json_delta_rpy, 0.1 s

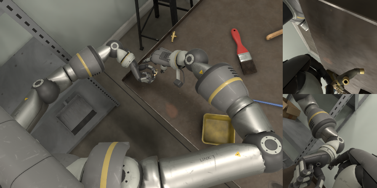R 587 -254 133, 9 33 -94, 48 81 33, 42, tips 11 5 106, 14 84 106, 4 35 68, -8 33 51, -18 34 46. L 582 -254 67, -8 -99 -14, 87 -14 47, 0, tips 12 -34 90, 16 -45 91, 5 -37 53, -8 -36 47, -19 -35 43. Camera 240 -333 875, 30 17 -94, -1 -98 -18

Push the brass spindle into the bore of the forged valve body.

{"right": {"grip": 0.74, "thumb": {"thumb_x": -0.7, "thumb_y": -1.7, "thumb_z": -0.4}, "ring": {"ring_x": 0.6, "ring_y": -0.9, "ring_z": 1.3}}}
